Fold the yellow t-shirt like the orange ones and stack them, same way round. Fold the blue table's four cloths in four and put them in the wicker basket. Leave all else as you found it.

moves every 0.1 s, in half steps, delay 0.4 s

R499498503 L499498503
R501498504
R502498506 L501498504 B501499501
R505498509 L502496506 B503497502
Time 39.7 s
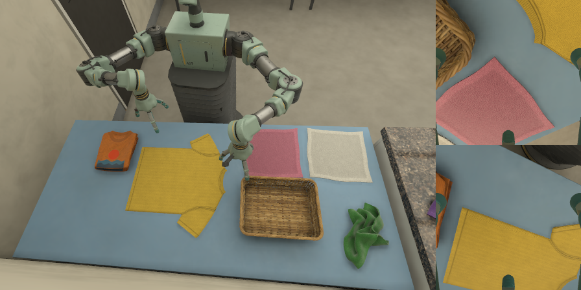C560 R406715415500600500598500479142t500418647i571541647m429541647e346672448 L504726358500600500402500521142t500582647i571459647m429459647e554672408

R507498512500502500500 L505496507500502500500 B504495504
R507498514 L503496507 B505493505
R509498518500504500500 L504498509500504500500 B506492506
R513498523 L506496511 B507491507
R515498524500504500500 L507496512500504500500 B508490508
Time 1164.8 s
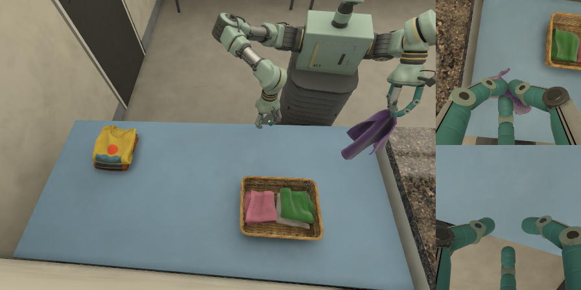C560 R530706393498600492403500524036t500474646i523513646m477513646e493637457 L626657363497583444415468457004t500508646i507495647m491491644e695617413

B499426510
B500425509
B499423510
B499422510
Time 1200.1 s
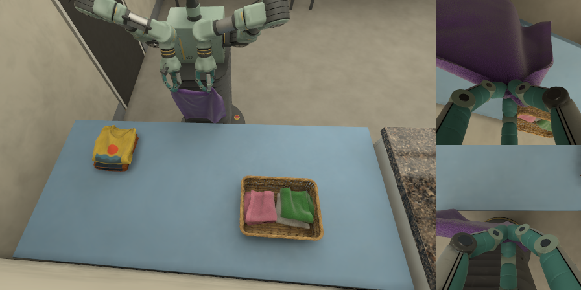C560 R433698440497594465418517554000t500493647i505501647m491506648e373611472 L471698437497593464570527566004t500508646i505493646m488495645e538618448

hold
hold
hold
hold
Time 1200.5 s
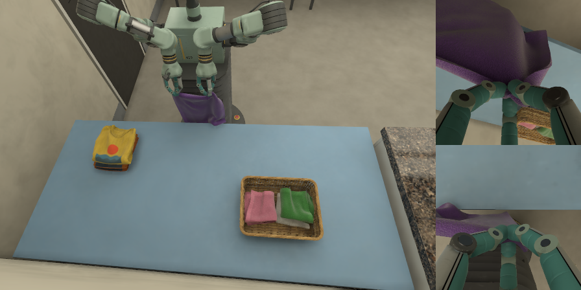C560 R433704441497594466418517555000t500493647i505501647m491506648e374614467 L471704437497594466570526566004t500508646i505493646m488495645e536622444

hold
hold
hold
hold
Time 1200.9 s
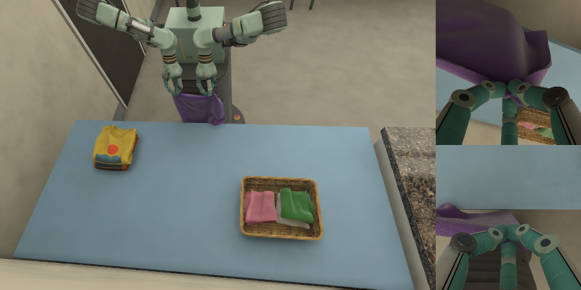C560 R433705441497594466418517555000t500493647i505501647m491506648e374614467 L471704437497594466570526566004t500508646i505493646m488495645e536622444

hold
hold
hold
hold
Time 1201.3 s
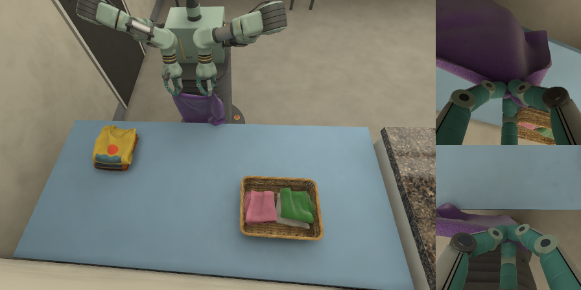C560 R433705441497594466418517555000t500493647i505501647m491506648e374614467 L471704437497594466570526566004t500508646i505493646m488495645e536622444

hold
hold
L501498502
hold
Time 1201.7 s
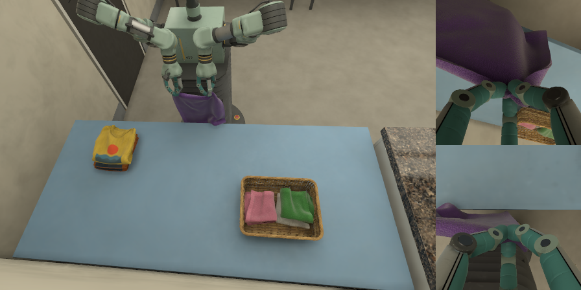C560 R433705441497594466418517555000t500493647i505501647m491506648e374614467 L471704437497594466570526566004t500508646i505493646m488495645e536622444

hold
hold
hold
hold
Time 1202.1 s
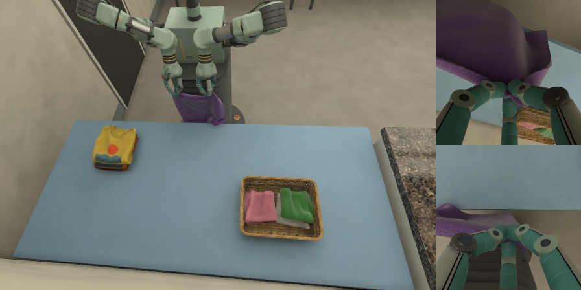C560 R433705441497594466418517555000t500493647i505501647m491506648e374614467 L471704437497594466570526566004t500508646i505493646m488495645e536622444

hold
hold
hold
hold
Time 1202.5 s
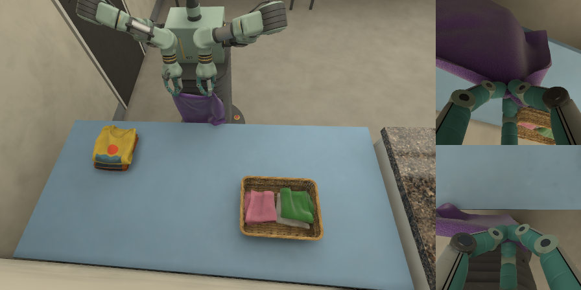C560 R433705441497594466418517555000t500493647i505501647m491506648e374614467 L471704437497594466570526566004t500508646i505493646m488495645e536622444

hold
hold
hold
hold
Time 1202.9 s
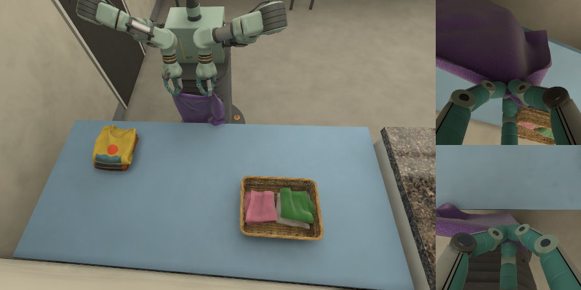C560 R433705441497594466418517555000t500493647i505501647m491506648e374614467 L471704437497594466570526566004t500508646i505493646m488495645e536622444

hold
hold
hold
hold
hold
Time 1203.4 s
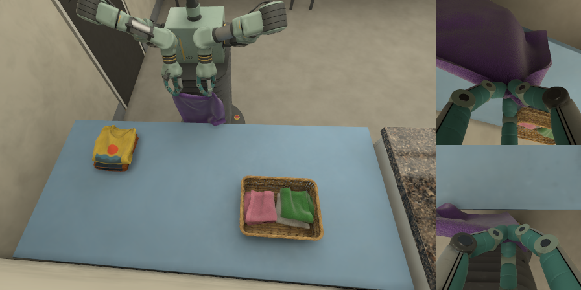C560 R433705441497594466418517555000t500493647i505501647m491506648e374614467 L471704437497594466570526566004t500508646i505493646m488495645e536622444

R500488506503500501500 L500488506502500499500
R502478510e497490514 L499478509504500500500
R503470514504500500500e494488519 L499470515506500500500
R504470518506500500500e494490519 L501470519508500499500
R505476524508500499500e493494511 L501478525508500499500
R504488526510500498500e494500502 L501488525510500498500
R504504526513500500500e497506493 L501504525513500500500
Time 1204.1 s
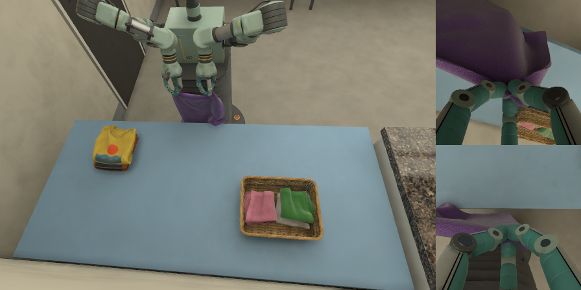C560 R433704441497594467418516555000t500493647i505501647m491506648e374614467 L471703438497594466570526567004t500508646i505493646m488495645e536621444

R503518525513500500500e500512483 L500516523513502500500
R502526516 L500526517
R502528510 L501528508
R501526502 L501528502502500499500
